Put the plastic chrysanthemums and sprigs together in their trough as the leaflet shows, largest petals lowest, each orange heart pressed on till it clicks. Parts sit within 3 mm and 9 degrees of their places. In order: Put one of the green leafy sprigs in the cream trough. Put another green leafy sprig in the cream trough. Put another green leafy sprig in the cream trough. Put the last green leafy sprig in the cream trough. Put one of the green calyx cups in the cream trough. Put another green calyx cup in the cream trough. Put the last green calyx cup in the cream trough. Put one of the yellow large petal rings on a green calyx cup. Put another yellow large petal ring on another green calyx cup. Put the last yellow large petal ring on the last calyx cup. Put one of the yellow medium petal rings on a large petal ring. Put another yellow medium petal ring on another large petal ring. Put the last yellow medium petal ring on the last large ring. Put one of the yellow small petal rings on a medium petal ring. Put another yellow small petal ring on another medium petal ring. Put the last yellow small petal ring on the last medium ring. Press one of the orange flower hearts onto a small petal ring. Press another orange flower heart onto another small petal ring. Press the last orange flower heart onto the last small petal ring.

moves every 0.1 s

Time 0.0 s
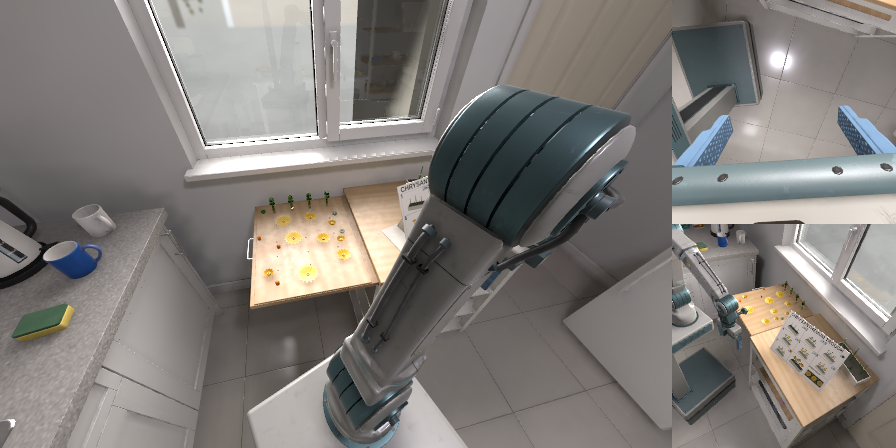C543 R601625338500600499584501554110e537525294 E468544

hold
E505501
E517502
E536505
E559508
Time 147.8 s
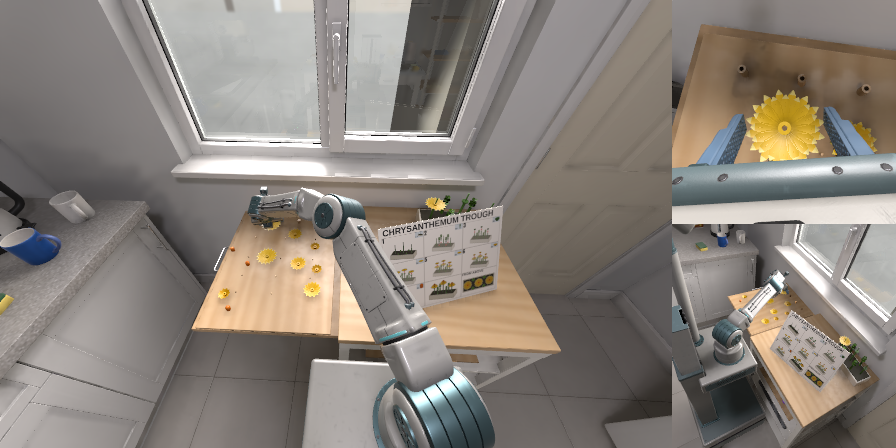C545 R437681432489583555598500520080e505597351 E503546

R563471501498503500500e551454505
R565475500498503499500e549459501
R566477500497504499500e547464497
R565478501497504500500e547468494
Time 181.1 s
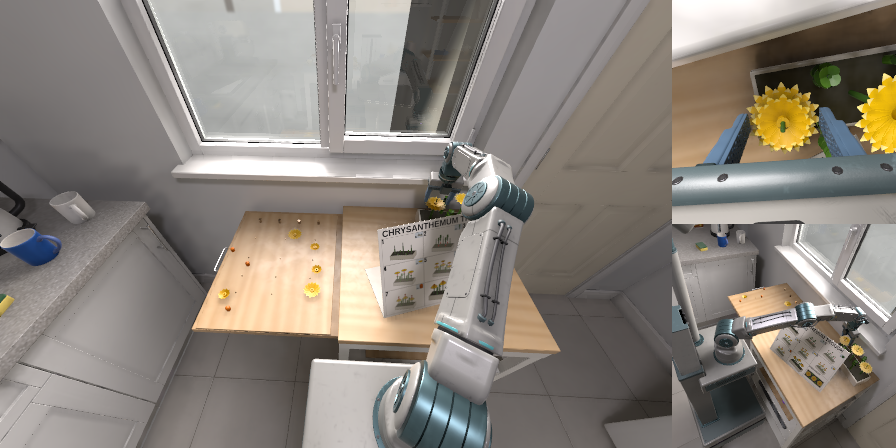C545 R602659437503599514598500479071e583581344 E503546

R499481501
R496471500
R491468499500499500500
R479474499502495499500
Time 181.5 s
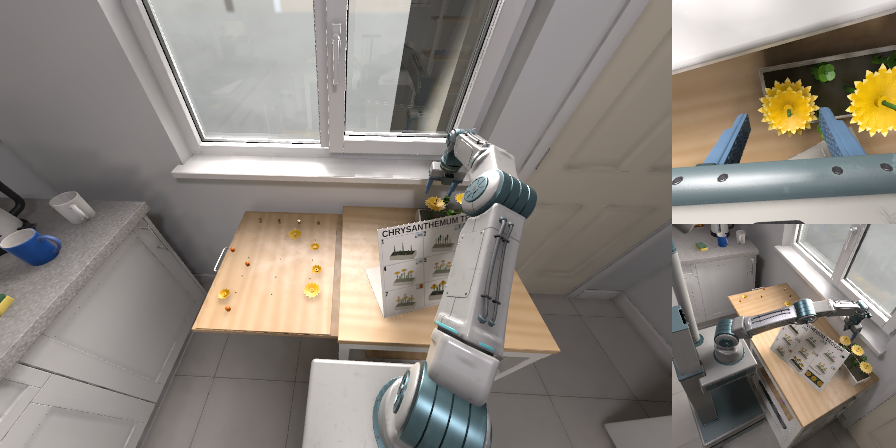C545 R599647437503599515598500480071e581577343 E503546

R465485499503491499508
R451497498504487500500
R441506498504484500500
R436511498505483500500
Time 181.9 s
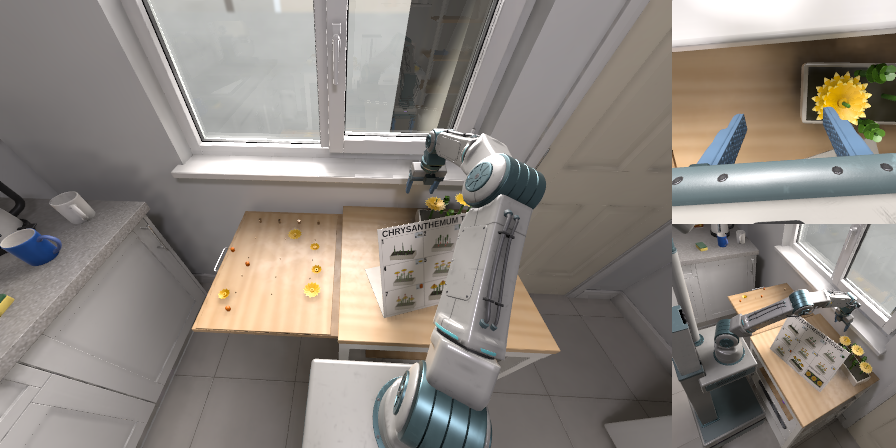C545 R578646437500598521600500500079e576566339 E503546

R435512498505484500500
R437513498505484500500
R436514498505483501500e488496502
R436515498504483502500
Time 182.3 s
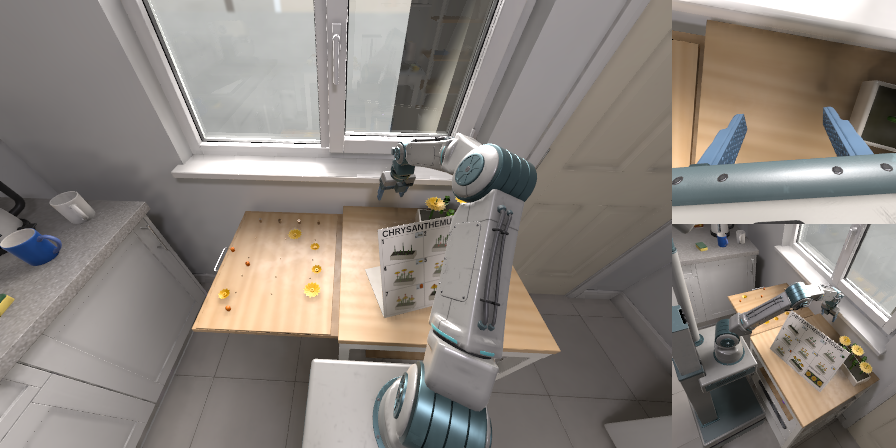C545 R551652436494596528597500524079e569562338 E503546

R437515498504484502500
R436515498505484502500
R435516498505484502500
R437516497504483502500
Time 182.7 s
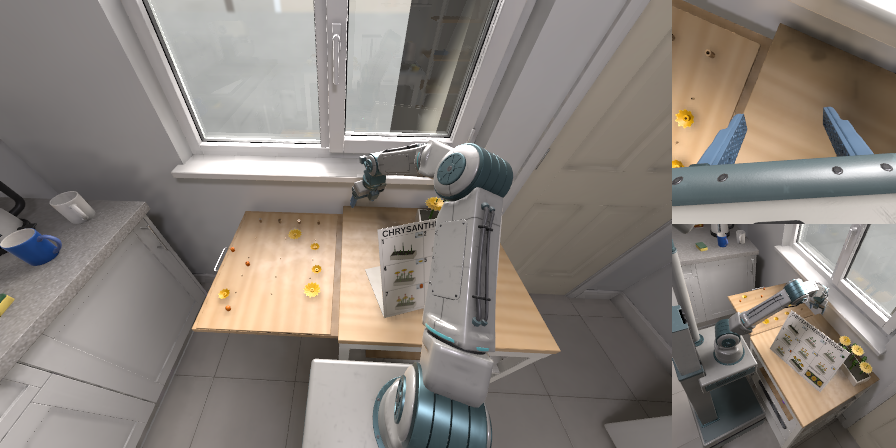C545 R527658435485594531590500543079e562563341 E503546

R437515498504483503500
R436515497504484503500
R436516497504484503500e483518514
R435517497504484503500e483521515
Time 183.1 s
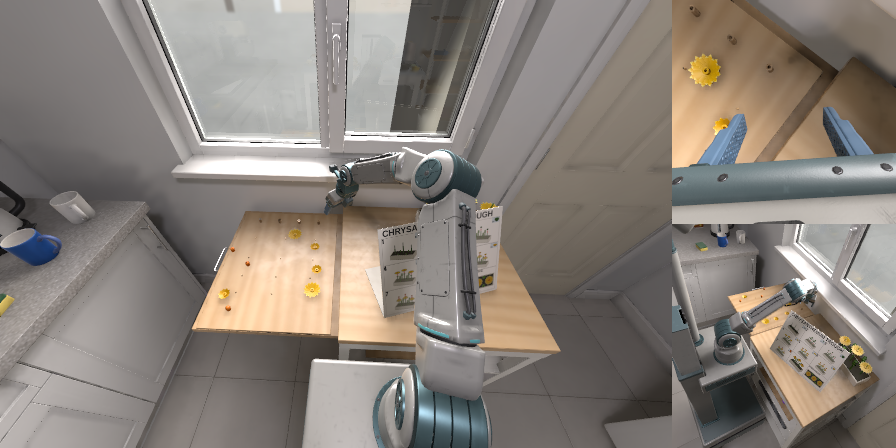C545 R500664433474591531577500563079e554569347 E503546

R437517497504484504500
R436517497504484504500
R437519497504484504500
R440522497503484504500
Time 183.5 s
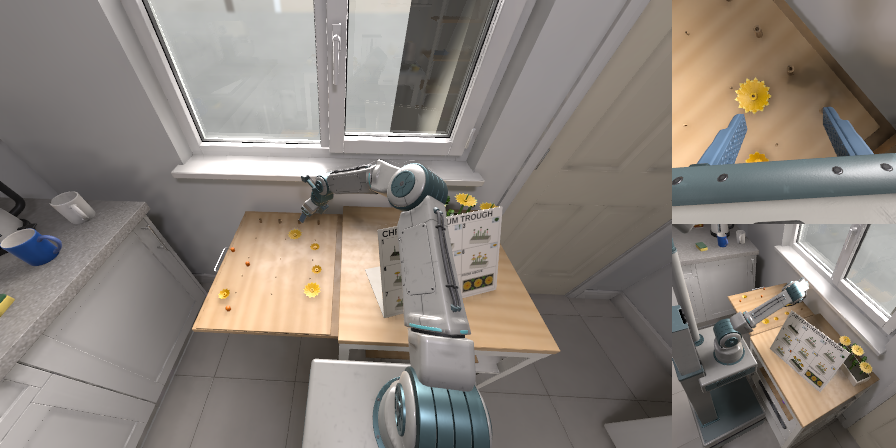C545 R471673432461588528558500581079e545580353 E503546

R446526496502486504500
R460530497502490503500
R475532498502494502500
R489527500501497501500
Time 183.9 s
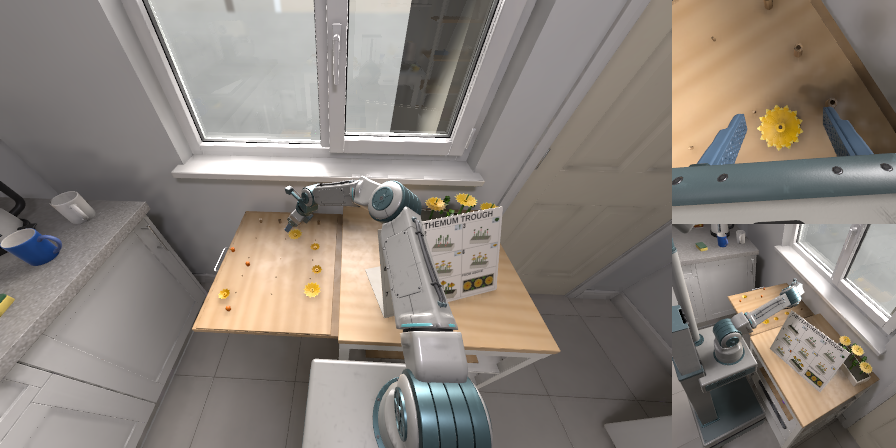C545 R456684431455586525547500588079e537594358 E503546

R497520500
R500510500
R501503500
hold
hold
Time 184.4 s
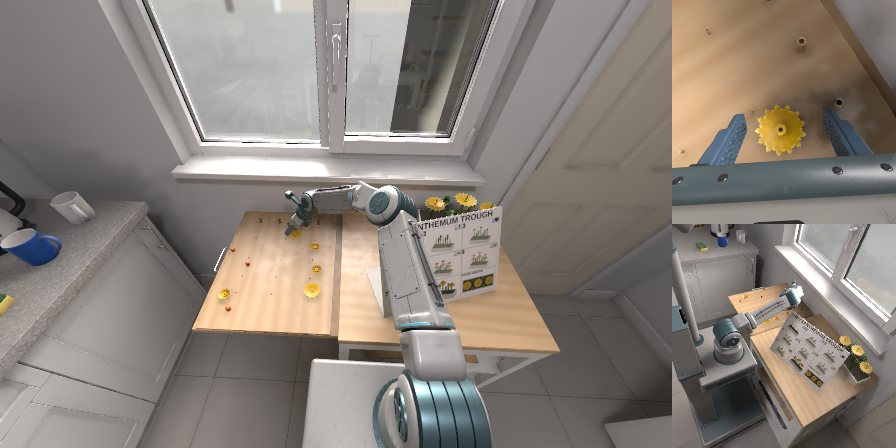C545 R455690431454585524546500589079e536598359 E503546

R499502498
R499505495
R499510496
R499513498
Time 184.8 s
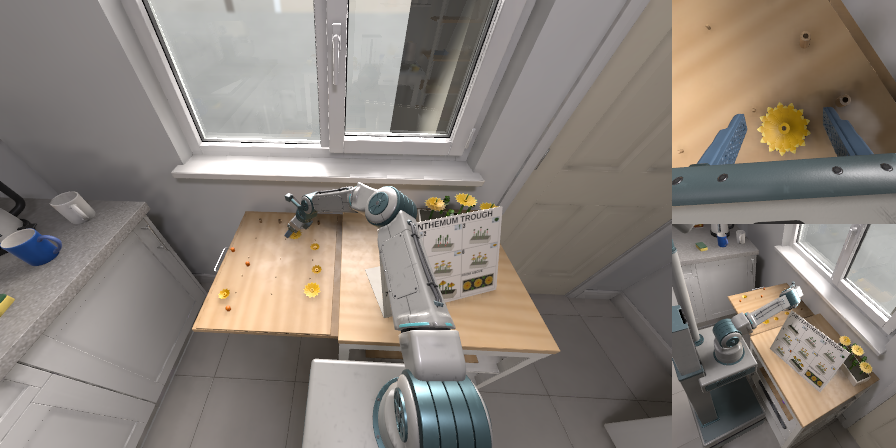C545 R455693429454586524547500588079e536599359 E503546

R499515499
R500514499
R500510500
R500506500
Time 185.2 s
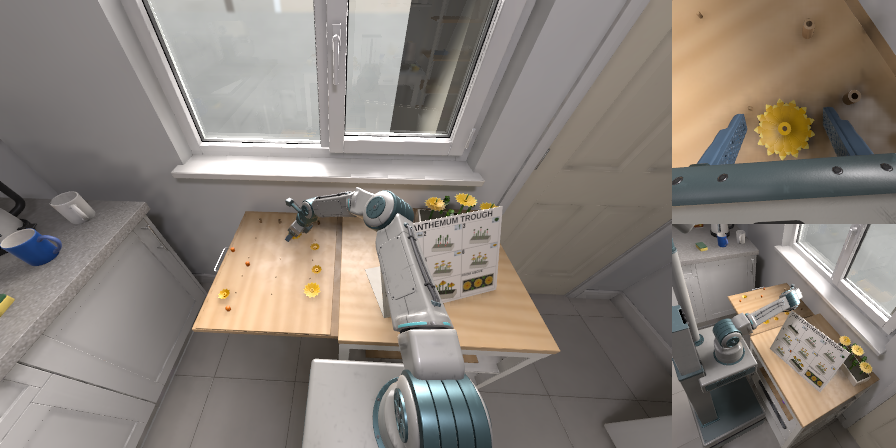C545 R455698429454585524547500588079e535603359 E503546

hold
hold
R500499500500499501460
R500499500500499501460
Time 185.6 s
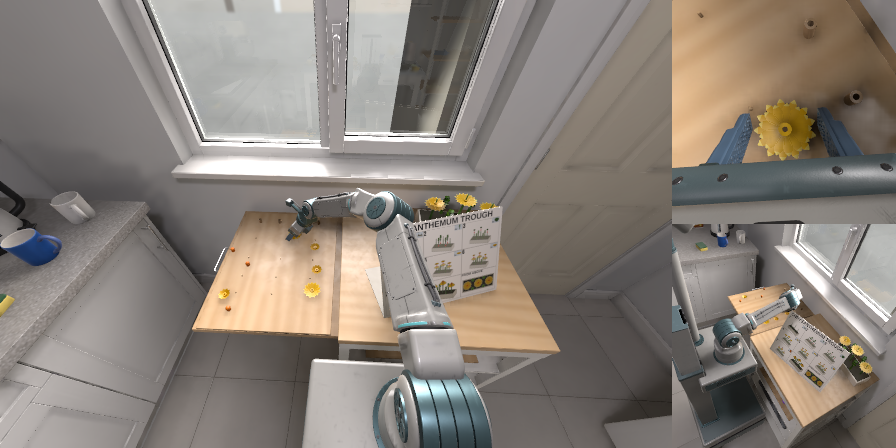C545 R455698429453585524546500589061e535603360 E503546

R501500500500500500460
R500500500500500500490
R500500500500500500490
R500500500500500500490
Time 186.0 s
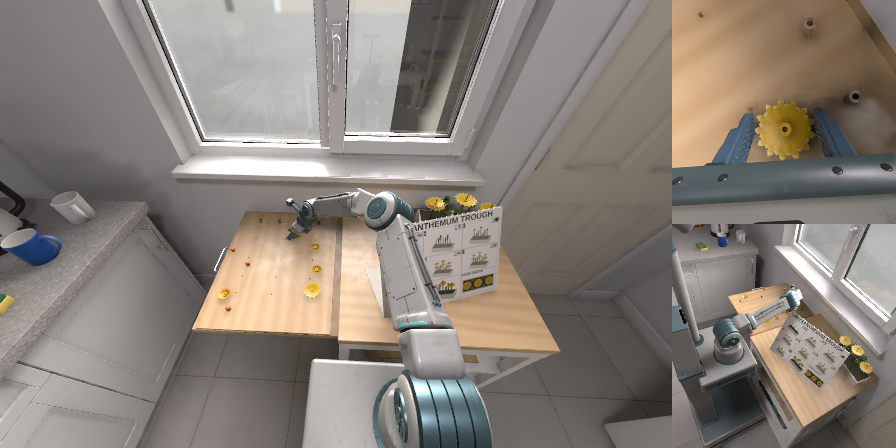C545 R455698429453585524546500589060e535603360 E503546

R500500500
hold
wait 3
R500490500
R502480500500501500500
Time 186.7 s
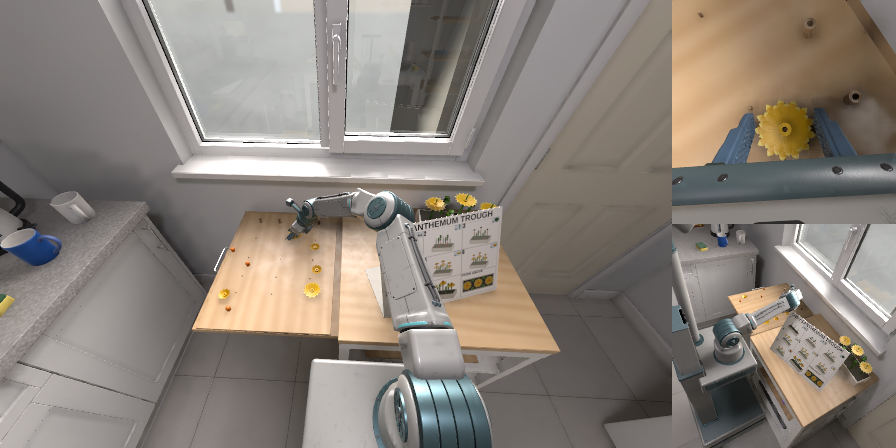C545 R455697429453585524546500589060e535602359 E503546

R512469500500502500500
R524465500499504500500
R541464501499506500500e531465491
R553467501500508499500e537464488
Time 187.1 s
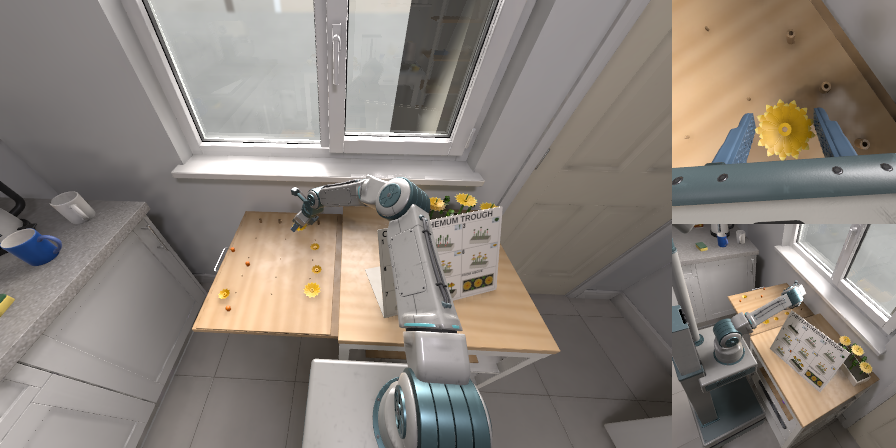C545 R464683429455585526551500586060e543589357 E503546

R560471501500510499500
R562475501499510500500
R563478501499510500500
R564478501499510500500
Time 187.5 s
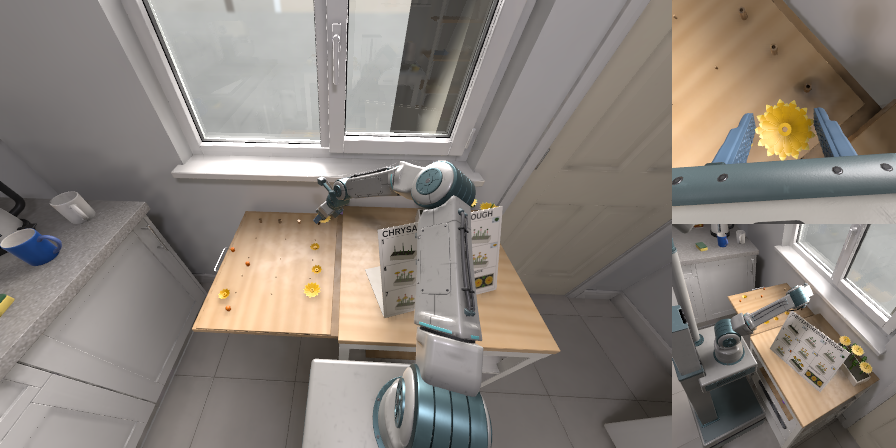C545 R490672430460586532563500578060e559576350 E503546

R564478501500511499500
R564478501500511499500
R563479501499511500500
R564479501499510500500
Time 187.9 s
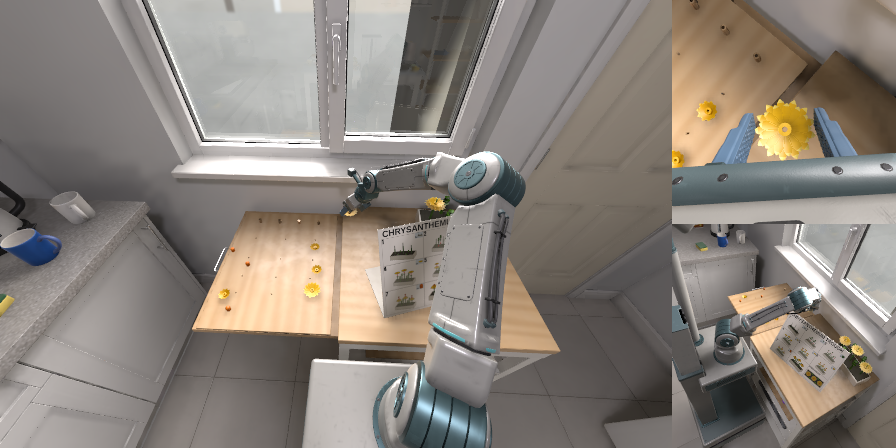C545 R517663431466586538574500567060e572567341 E503546

R564480502499510500500
R564480501500510499500e528491478
R564480501500511499500
R564480502500511500500
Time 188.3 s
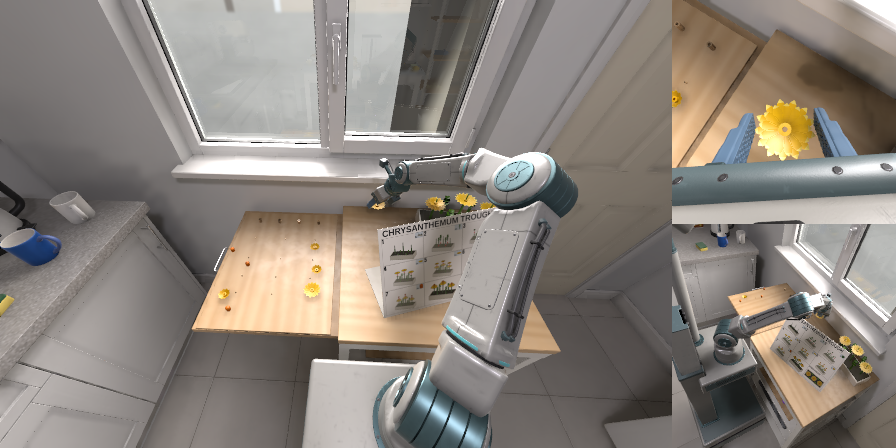C545 R544654432472586542584500555060e584562331 E503546

R564481502499511500500
R565480502499510500500
R564480502499510499500
R565481502500511499500
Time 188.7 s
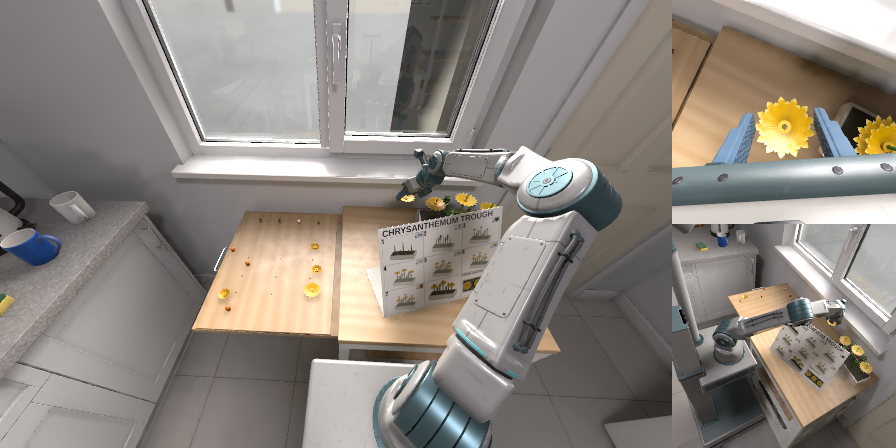C545 R571645433479587545591500542060e592561324 E503546

R564482502500511500500
R565483501500511500500
R566485500500511500500e517509493
R566487500500511499500e517512494
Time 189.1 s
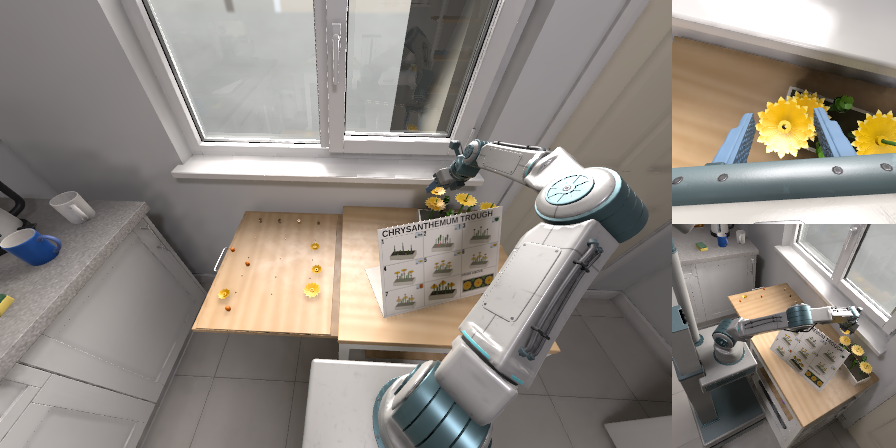C545 R595639433486587547596500528060e598563320 E503546

R567489499500511500500e515514497
R567491499501511500500e514515499
R567495497501511500500
R567499496502511500500
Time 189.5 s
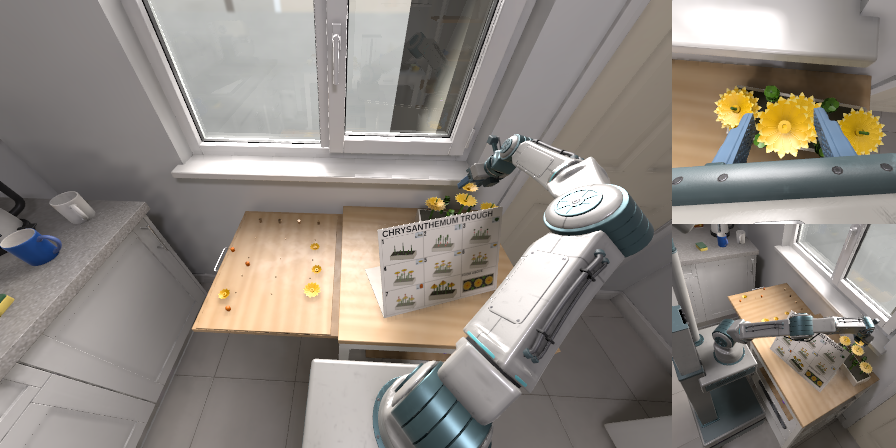C545 R627635433494587550599500511060e605570320 E503546

R564505497502510500500
R559511497502509499500
R544520497501507499500
R528526498501505499500
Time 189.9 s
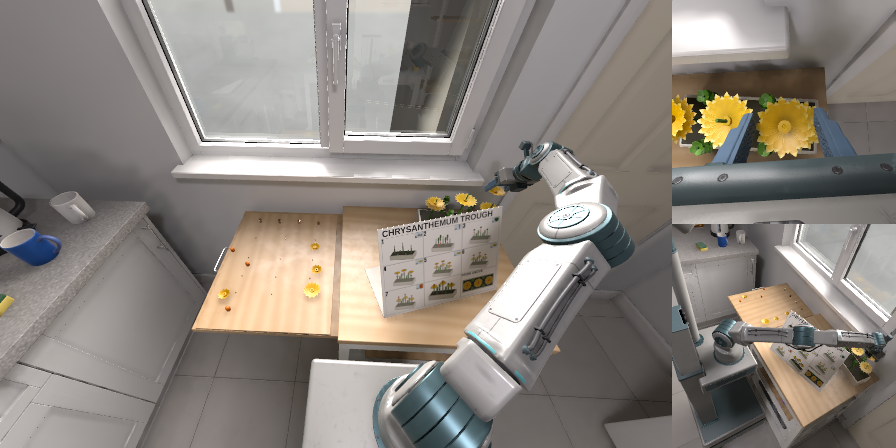C545 R651640431500586552600500498060e610581322 E503546

R513526499
R505520500
R500511500
hold
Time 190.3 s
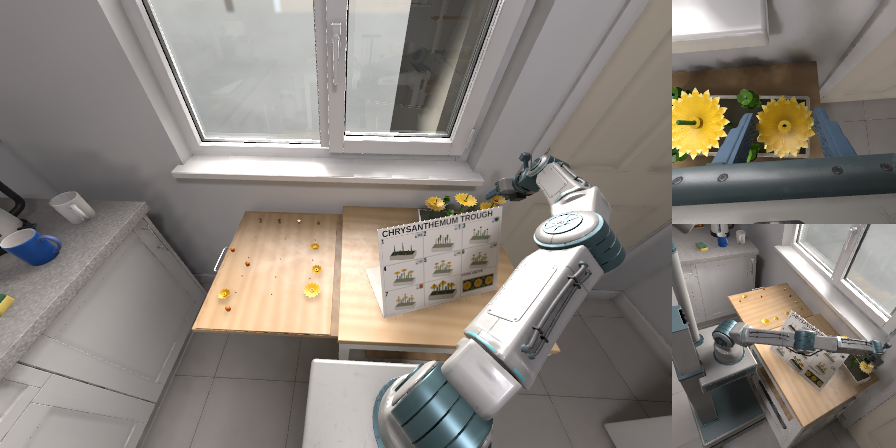C545 R654648431502585552600500496060e611585323 E503546

hold
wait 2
R500500500
R500502500
R499505500
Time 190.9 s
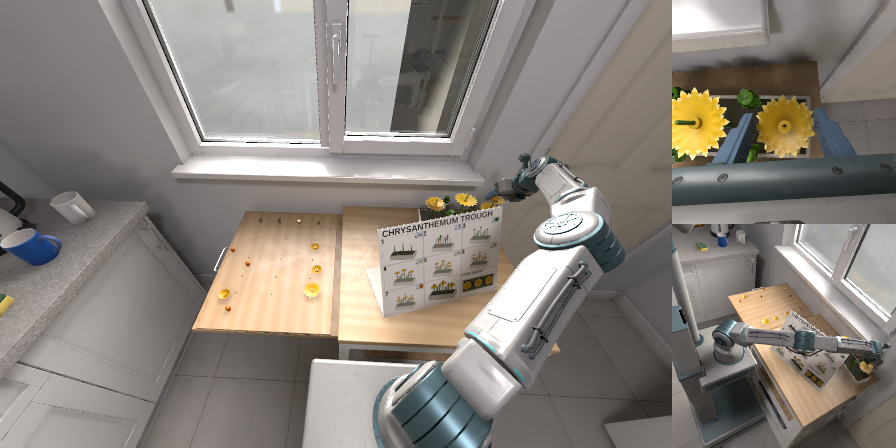C545 R654649431502585552600500496060e612585323 E503546

R499506500
R500505501
R500504502
R500503502
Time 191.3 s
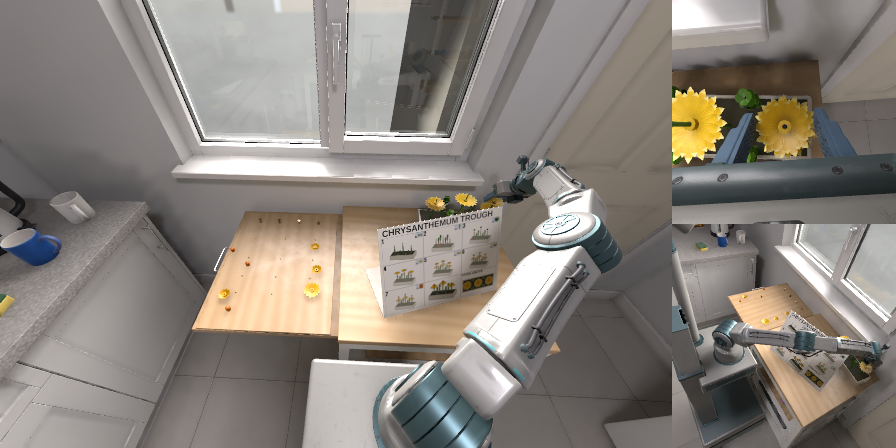C545 R654651431502585552600500496060e612587323 E503546

R500502501
R500501501
R500502501
R500503500
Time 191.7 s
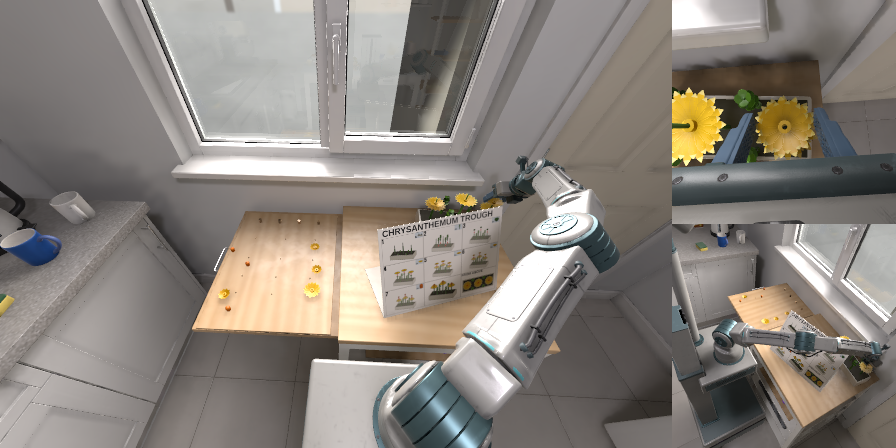C545 R654651432502585552600500496060e612587324 E503546

R500505500
R500507500
R500506500
R500506500
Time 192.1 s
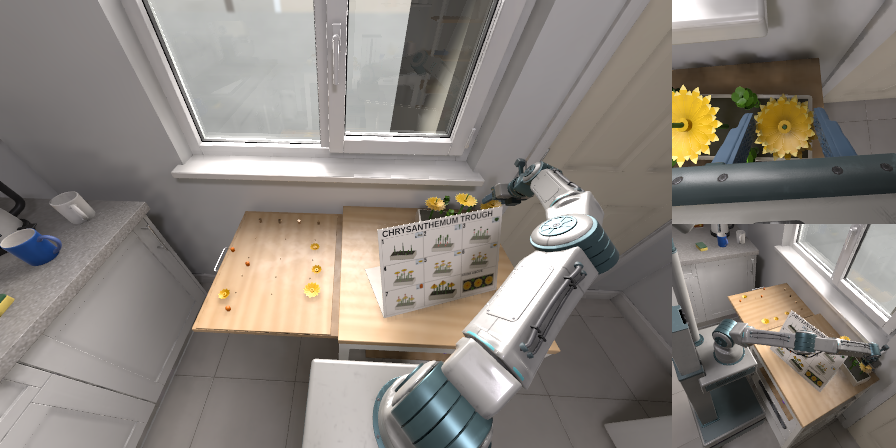C545 R654654432502585552600500496060e612588324 E503546

R500506500
R500506500
R500506500
R500506500
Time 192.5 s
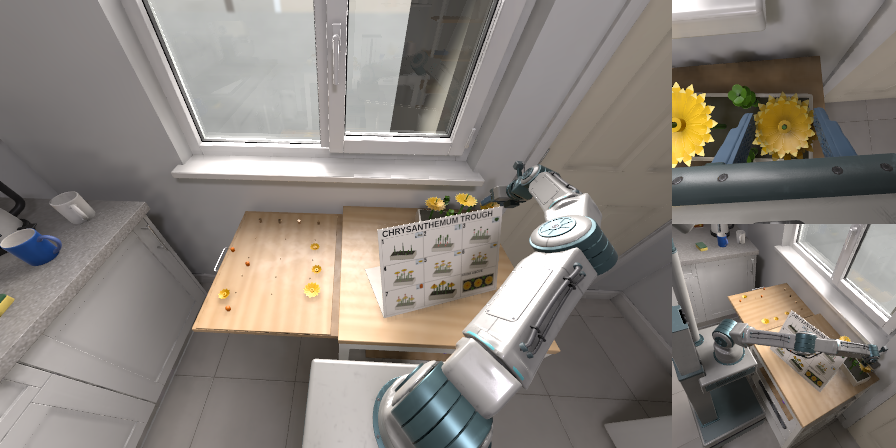C545 R654657432502585552600500496060e612589324 E503546

R500506500500501500511
R500504500
R500502500500500500500
hold
